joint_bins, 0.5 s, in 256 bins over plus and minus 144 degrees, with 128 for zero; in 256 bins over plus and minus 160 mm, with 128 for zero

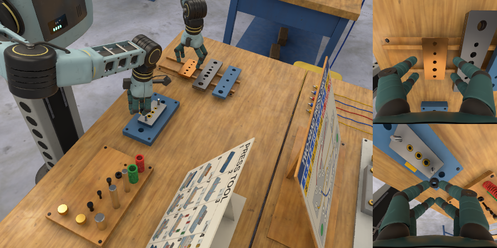R joints 99 23 -109 103 -80 81 -58, 402 -62 103, -11 -11 -99, 69 -72 0, 14, tips 19 -16 131, 19 14 131, -19 8 128, -19 -8 128. L joints 99 71 -117 114 -95 72 43, 418 314 62, 0 0 -100, 100 0 0, 66, tips 19 41 131, 19 -41 132, -19 -41 131, -19 41 131. Torso joints 744. Camera 791 -629 803, -24 62 -74, 90 43 7

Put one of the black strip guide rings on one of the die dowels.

126 117 130 118 129 130 123 0 128 128 128 128 128 128 128 128 128 128 128 128 128 128 128 128 128 128 128 153 128 128 128 128 128 128 128 128 128 128 128 128 128
